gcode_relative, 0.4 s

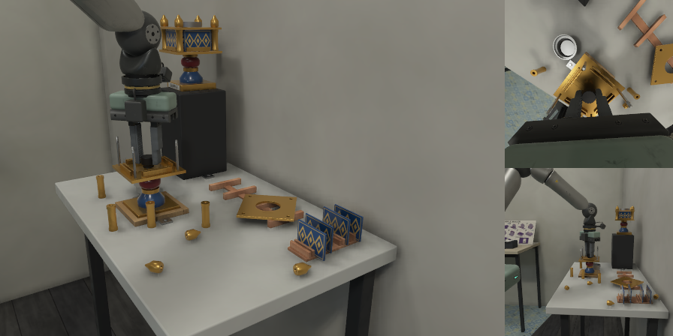R 522 172 109, 0 0 -100, 70 -71 0, 25. Base. Camera 230 -583 357, 55 77 -32, 82 -57 1

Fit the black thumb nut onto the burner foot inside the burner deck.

G91 G1 X0.1 Y0.0 Z-0.3 A0.2 B0.4 C-46.9 S0.0
